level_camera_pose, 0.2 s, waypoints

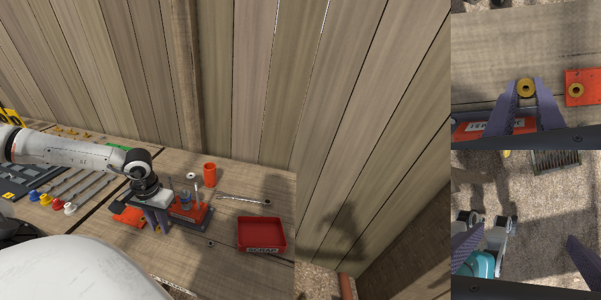R 354 184 -83, 0 100 0, 77 0 -64, 128. L -208 528 341, 0 100 0, -96 0 28, 27. Base. Camera 546, 0 56 83, 100 0 0
R589546229500600500577500436128 L448632335500600500404500528027 B500500500

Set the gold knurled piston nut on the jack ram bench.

L448632335500600500404500528042 B499500500
